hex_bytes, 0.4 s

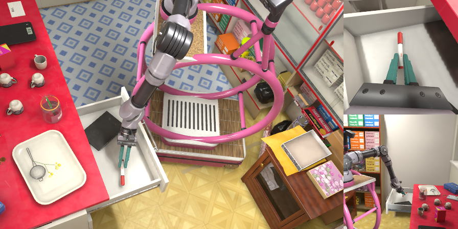R 25 1405 628, -7 73 -68, -100 -10 -1, 14. Camera 1442, 14 83 54, 99 -17 0

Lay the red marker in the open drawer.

7E67F281D8018007FFFFF
